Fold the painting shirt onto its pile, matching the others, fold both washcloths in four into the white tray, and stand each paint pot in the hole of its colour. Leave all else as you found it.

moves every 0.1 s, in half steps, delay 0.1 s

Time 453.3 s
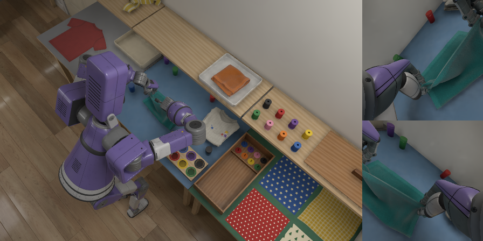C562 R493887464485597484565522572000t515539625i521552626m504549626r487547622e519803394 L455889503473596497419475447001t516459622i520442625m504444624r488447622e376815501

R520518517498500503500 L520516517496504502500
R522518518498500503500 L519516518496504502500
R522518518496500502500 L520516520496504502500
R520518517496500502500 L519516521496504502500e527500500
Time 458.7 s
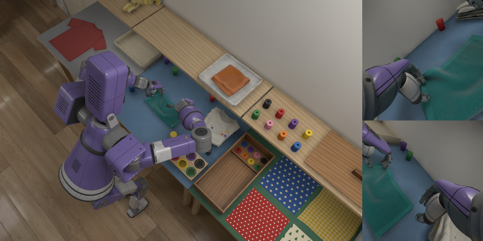C562 R509880465497600493534507594028t515525624i521568625m504569625r487569621e525798382 L465900509499600500419499442030t515476625i521431625m504431625r488430622e376823498

R500480468514470498500 L500510500
R500482468513468499500 L498510499
R500486468511470498500 L501508498
R499488474510476500500 L500506500
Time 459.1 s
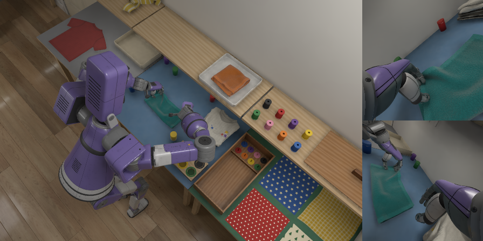C562 R509876458500600502513498599028t515525624i521568625m504569625r487569621e528795370 L465902509501600501420502441030t515476625i521431625m504431625r488430622e375825497

R500492480507482500500 L500504500
R500496490504488501500
hold
hold
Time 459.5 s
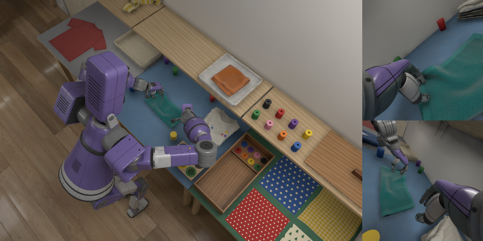C562 R509875455500600508501492600028t515525624i521568625m504569625r487569621e529793364 L465902509501600501420502441030t515476625i521431625m504431625r488430622e375825496

L497502500
L493500500
L489500502
L486500502t500500499
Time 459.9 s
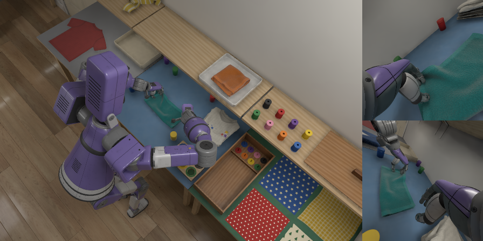C562 R509875455499600507501493600028t515525624i521568625m504569625r487569621e529793364 L464902509501600501420502441030t515475625i521431625m504431625r488430622e374825496

L486502500
L486502500
L486502500t500501500
L486500502
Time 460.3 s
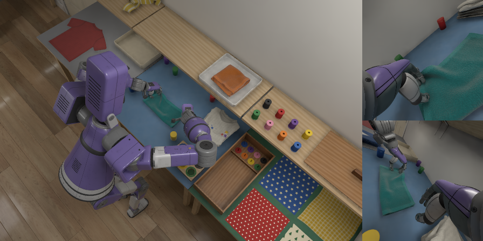C562 R509875455499600507501493600028t515525624i521568625m504569625r487569621e529793364 L461902509501600501419502441029t515475624i521431625m504431625r488430622e372824496

L487500501
L490500500t500501501
hold
hold
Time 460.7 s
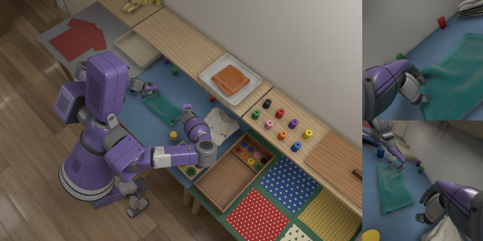C562 R509875455499600507501493600028t515525624i521568625m504569625r487569621e529793364 L459902509501600501420502441030t515476624i521431625m504431625r488430622e370824496

Li501500500
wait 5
Lt499501500i499500500
Lt499503500i499498500m500498500r500498500
L502492501t499504500i499497500m500497500r500497500
L502480501t499504500i500497500
L504472505499494502500t500503500
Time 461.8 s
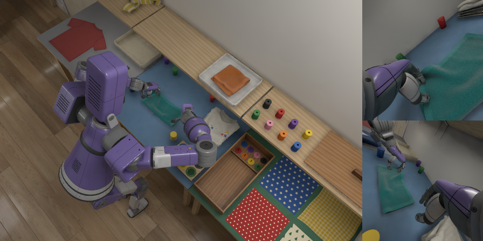C562 R509875455499600507501493600028t515525624i521568625m504569625r487569621e529793364 L459902509501600501420501441033t515477625i521429625m504430625r487429622e369823496

L507472507498486503500t500501500
L510474507495478504500t500499500
L510478510492472504500e523494506
L509484511491470506500
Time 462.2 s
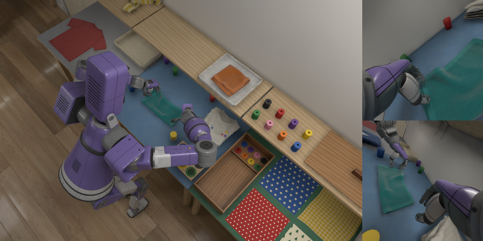C562 R509875455499600507501493600028t515525624i521568625m504569625r487569621e529793364 L460896511499600499425499434037t515480625i521428625m504428625r487427622e371822497

L511484515491468509500
L511488515491468509500
L516488516491468506500
L514490518491470506500
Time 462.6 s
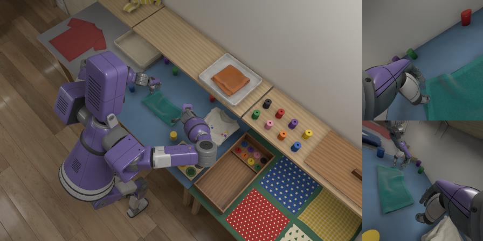C562 R509875455500600507501493600028t515525624i521568625m504569625r487569621e529793364 L462893513495600492442491419036t515479625i521428625m504428625r487427622e377822498

L515492520493470507500
L512496518494474505500
L511498513495480504500
L506500509498488503500
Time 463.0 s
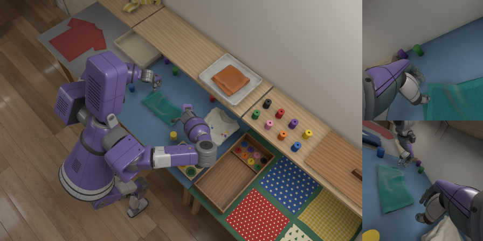C562 R509875455500600507501493600028t515525624i521568625m504569625r487569621e529793364 L465892516494599485460484410036t515479625i521428625m504428625r487427622e384823498

hold
hold
L500500500
hold
hold
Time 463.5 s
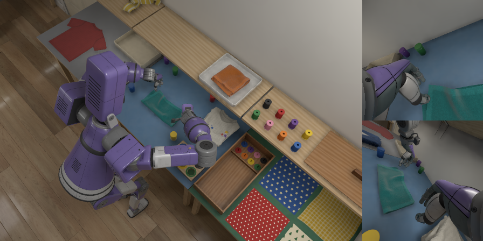C562 R509875455499600507501493600028t515525624i521568625m504569625r487569621e529793364 L466892518493598484465482408036t515479625i521428625m504428625r487427622e386823498

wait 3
L504504501501508498500t500499500i500501500m500501500r500501500
L512510501504516498500
L516516502505524496500
L518520503506528495500
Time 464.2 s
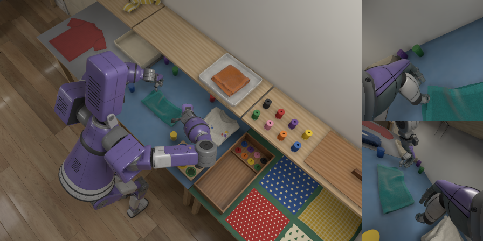C562 R509875455499600507501493600028t515525624i521568625m504569625r487569621e529793364 L468893518493599486456485411035t515478625i521428625m504429625r488428622e386824498

L517524504508532496500e500500500
L513528502508532496500
L509528501505526496500
L504532498505520496500
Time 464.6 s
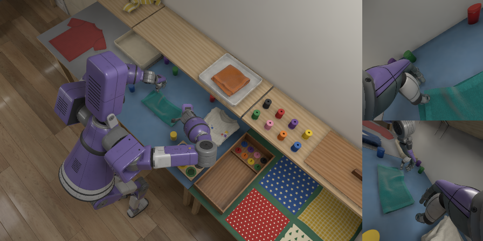C562 R509875455499600507501493600028t515525624i521568625m504569625r487569621e529793364 L470899519494600493438490422034t515478625i521428625m504429625r488428622e386824497

L501526498502512497500
L500522500
L500512500
L500506500
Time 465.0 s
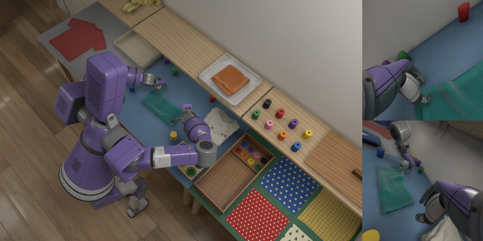C562 R509875455499600507501493600028t515525624i521568625m504569625r487569621e529793364 L471903519495600494434492426035t515478625i521428625m504429625r488428622e386826496

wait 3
L498500499t500497500i500503500m500502500r500502500
L497500498t501495499i500502500m500501500r500506500
L495502497t500498500m500502500r500502500
L496502495t500495500i500505500m500505500r500505500
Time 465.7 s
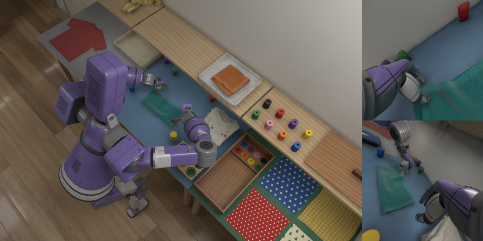C562 R509875455499600507501493600028t515525624i521568625m504569625r487569621e529793364 L470903518495600494434492426030t515475624i521430625m504430625r487432622e386826496

L496502495
L496502495t500496500i500505500m500505500r500505500
L495502497t500496500i500505500m500505500r500504500
L495502497t500497499i500502499m500501500r500505500
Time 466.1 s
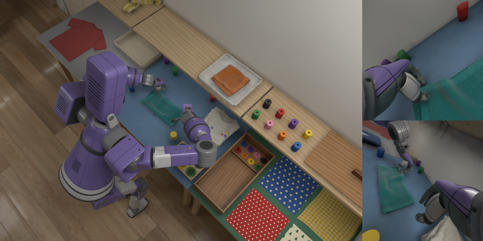C562 R509875455499600507501493600028t515525624i521568625m504569625r487569621e529793364 L469903517495600494434492426022t515471624i521435625m504435625r488435622e385826496

L495502494t501491497i500505498m500502499r500505500
L495502494t501485496i500508498m500503499r500504500
hold
L498502499i500505499m500503499
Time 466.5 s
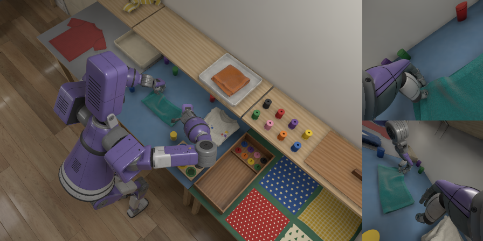C562 R509875455499600507501493600028t515525624i521568625m504569625r487569621e529793364 L468904516495600494434492426009t515463622i521441624m504438624r487441622e384826496

Lt501493498i500504499m500503499r500502500
Li500505498m500503499
Lm500503500r500502500
Lt501493498r500502500
Li499506499
Lm500502499
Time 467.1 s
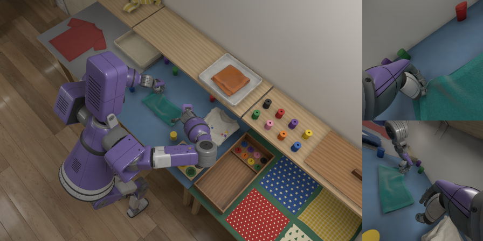C562 R509875455499600507501493600028t515525624i521568625m504569625r487569621e529793364 L468904516495600494434492426002t516459622i521442624m504442624r488444622e384827496

Lt501492497i499507498r500501500
Li500507498m500503499r500502500
Lt501491497
hold
Li499507498
L500500500t501491497m500502500
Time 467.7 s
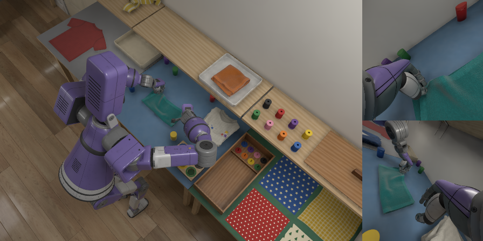C562 R509875455499600507501493600028t515525624i521568625m504569625r487569621e529793364 L468904516495600494434492426000t516459622i521443625m504444624r488447622e384826496

L498496499i499508498
L498490499t501490496i500508497r500501500
L497482498i500509497m500503499
L494478498t501489496r500502500
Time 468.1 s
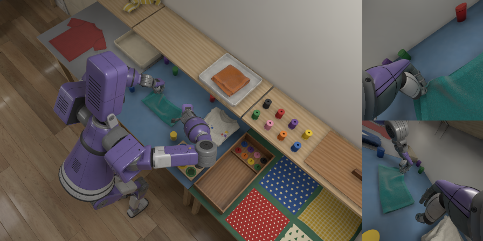C562 R509875455499600507501493600028t515525624i521568625m504569625r487569621e529793364 L468902516495600494434492426000t515458622i521444625m504445624r488447622e383826496

L491476496499502502500
L489478495498504503500
L487480494498506503500
L483482493498506503500
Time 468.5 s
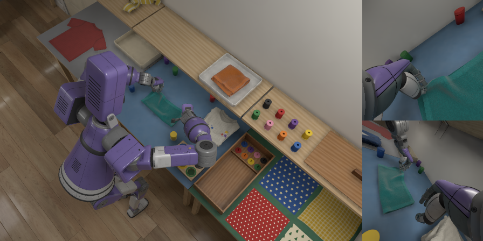C562 R509875455499600507501493600028t515525624i521568625m504569625r487569621e529793364 L466898515493600493433490427000t515457622i522444625m504447623r488449622e381824497

L480482493495506504500
L480484490495506504500
L477486491497504505500e481480506
L477488488498504503500
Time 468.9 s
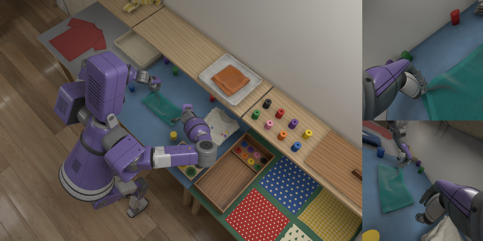C562 R509875455499600507501493600028t515525624i521568625m504569625r487569621e529793364 L461894513490599491430487430000t515457622i522444625m504447623r488449622e376820499

L475488487
L473492486
L479496492
L488502499
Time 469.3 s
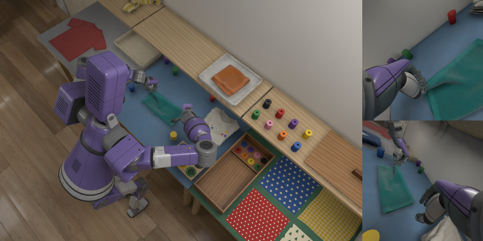C562 R509875455499600507501493600028t515525624i521568625m504569625r487569621e529793364 L457892510489599491429486431000t515457622i522444625m504447623r488449622e372818499

L498514506
L503522510
L505526513
L507524515
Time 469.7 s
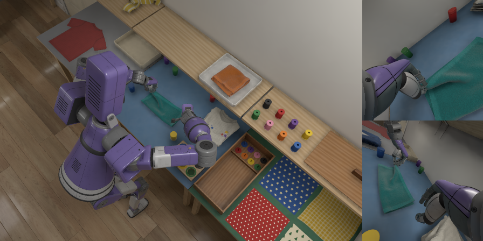C562 R509875455499600507501493600028t515525624i521568625m504569625r487569621e529793364 L456895512489599490429486431000t515457622i522444625m504447623r488449622e372819499

L510520514
L512518514
L511514513
L509512511
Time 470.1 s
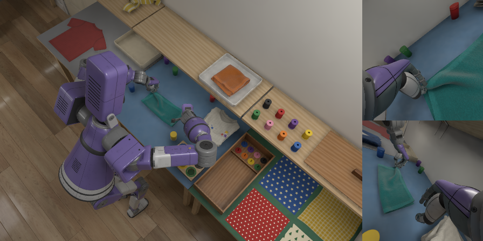C562 R509875455500600507501493600028t515525624i521568625m504569625r487569621e529793364 L458899515489599490429485431000t515457622i522444625m504447623r488449622e375821498

hold
L502502504
hold
hold
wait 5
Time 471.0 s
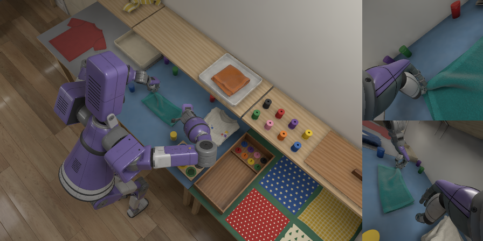C562 R509875455499600507501493600028t515525624i521568625m504569625r487569621e529793364 L459900516489599490429486431000t515457622i522444625m504447623r488449622e376822498

hold
L500494497
L499488494
L497482490
L495478489
L495476487
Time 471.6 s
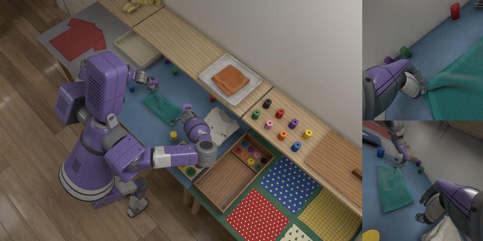C562 R509875455499600507501493600028t515525624i521568625m504569625r487569621e529793364 L459898515489599490429486431000t515457622i522444625m504447623r488449622e375821498

L495476487
L495480487501502498500
L493478485501504498500
L493480483501504498500
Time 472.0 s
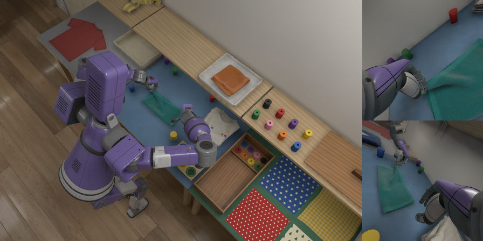C562 R509875455499600507501493600028t515525624i521568625m504569625r487569621e529793364 L458893512490599491429486431000t515457622i522444625m504447623r488449622e373819499

L493480483501504498500e488484504
L492482480501506498500
L493480483
L491482481501504498500
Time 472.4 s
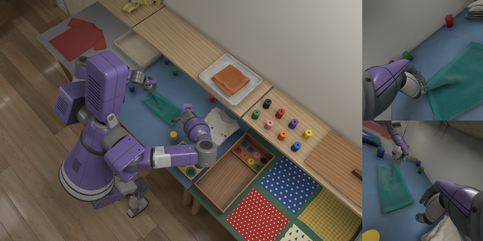C562 R509875455499600507501493600028t515525624i521568625m504569625r487569621e529793364 L456889509491599492426488434000t515457622i522444625m504447623r488449622e370817499

L491482481501506498500
L490482480501506498500
L490482480501506498500
L490482480501506498500
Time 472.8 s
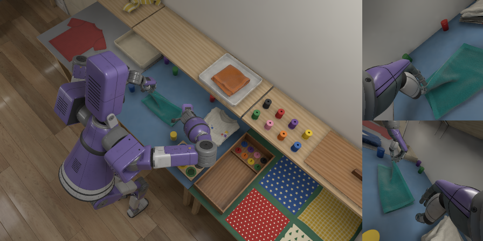C562 R509875455499600507501493600028t515525624i521568625m504569625r487569621e529793364 L454885505492599494424490436000t515457622i522444625m504447623r488449622e367815499

L490482480501506498500
L487484481501506498500
L488488479501506498500
L485492480501504498500
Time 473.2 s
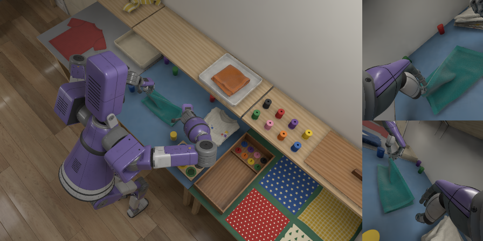C562 R509875455499600507501493600028t515525624i521568625m504569625r487569621e529793364 L452882501493600495421491439000t515456622i522444625m504447623r488449622e363813499

L485496480501504498500
L483498478501504498500
L483500478501506498500
L486500482
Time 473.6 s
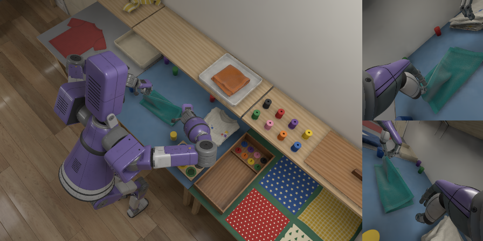C562 R509875455499600507501493600028t515525624i521568625m504569625r487569621e529793364 L449881497494600497419493442000t515456622i522444625m504447623r488449622e359812498

L488500489501502498500
L493500493
hold
hold
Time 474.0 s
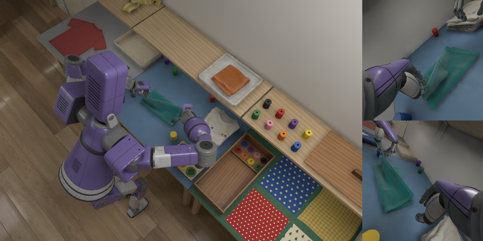C562 R509875455499600507501493600028t515525624i521568625m504569625r487569621e529793364 L447881494495600497418495443000t515456622i522444625m504447623r488449622e357812497

hold
hold
hold
hold
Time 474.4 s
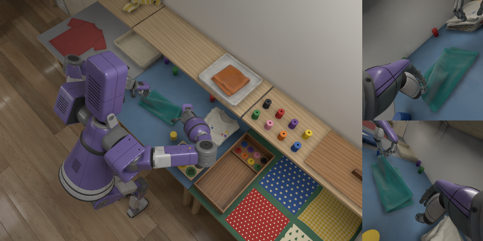C562 R509875455499600507501493600028t515525624i521568625m504569625r487569621e529793364 L447881494495600497418494443000t515456622i522444625m504447623r488449622e357812497

hold
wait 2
R504500512496506502500t500499500i500501500m500501500r500501500
R504502525493514503500
R505504541489522505500
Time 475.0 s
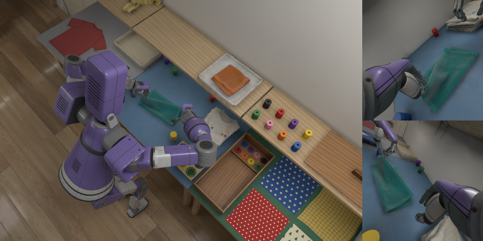C562 R509875456499600506503494600028t515525624i521569625m504569625r487569621e529793365 L447881494495600497418494443000t515456622i522444625m504447623r488449622e357812497

R506506546488528506500e489498563
R508508550487530508500e487498567
R506510546487530508500
R504514547485530507500
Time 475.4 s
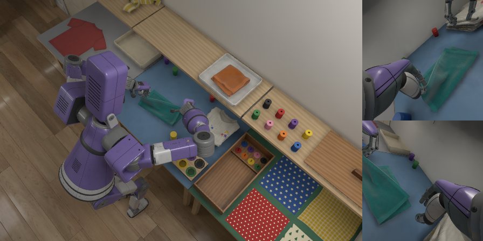C562 R511876464495600499521502598030t515524624i521569625m504569625r487570621e527793377 L447881494495600497418494443000t515456622i522444625m504447623r488449622e357812497

R501516543487530505500 L500500500
R499520539488528506500
R499520536488528506500
R497522535487530508500
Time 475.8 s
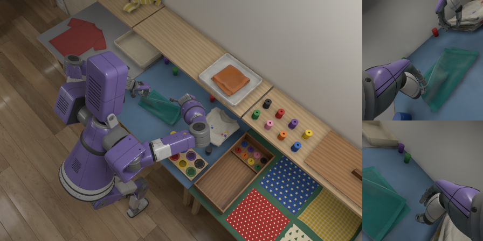C562 R511879473489599491540513591030t515524624i521569625m504569625r487570621e523796389 L447881494495600497418494443000t515456622i522444625m504447623r488449622e357812497

R496524534485530507500
R494526530487530505500
R490526527488530506500e464516550
R489528522488530506500
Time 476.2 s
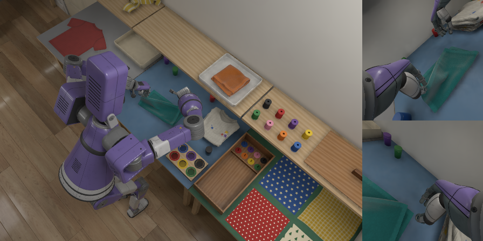C562 R510884479481597484557524578030t515524624i521569625m504569625r487570621e516800400 L447881494495600497418494443000t515456622i522444625m504447623r488449622e357812497

R488528521487528508500
R483534520487528508500
R483538520488526506500
R482546514489526505500
